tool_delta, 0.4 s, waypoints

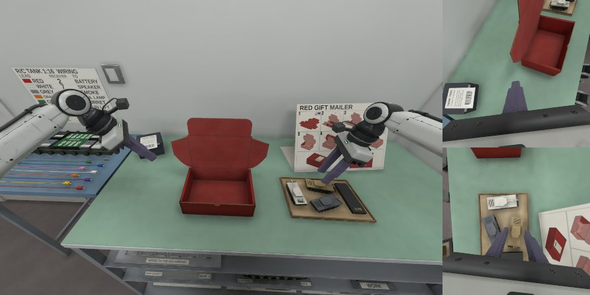R 387 445 406, -20 98 5, 23 0 97, 46. L -250 373 428, 42 87 25, 46 3 -89, 0. Base. Head 2 38. Camera 533, 0 61 79, 100 0 0

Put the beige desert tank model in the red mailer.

R493500541 L500500500500500500501 B500500500
